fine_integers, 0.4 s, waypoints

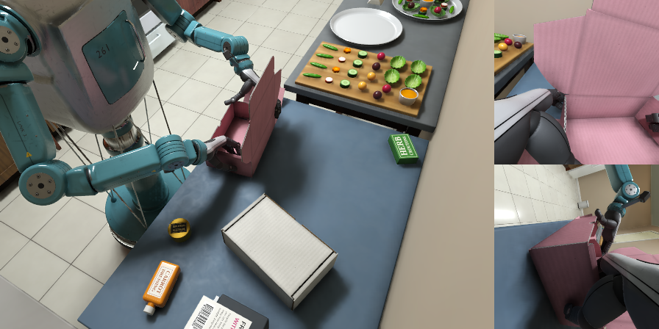R 514 -108 36, 59 9 -80, 0 99 11, 11, tips 15 35 121, 22 61 124, 4 62 123. L 495 92 53, -1 -77 -63, -99 -9 13, 96, tips 24 36 108, 21 -127 110, 3 -127 111. Base. Camera 783 -652 790, -25 57 -78, 94 33 -5
51359,-10816,3610,420,25038,1369,1141,1453,3489,12145,2155,6079,12366,415,6180,12274,49462,9248,5289,17940,-15397,7160,9600,2390,3594,10757,2125,-12670,10968,350,-12663,11085,0,0,0

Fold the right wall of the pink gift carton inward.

51857,-11255,2200,334,23949,1036,0,1785,5181,11608,2024,4425,11851,410,5469,12106,49308,9123,4550,17887,-15644,7238,9600,1574,2975,11178,2144,-12352,11175,428,-12492,11213,-2,-15,-2
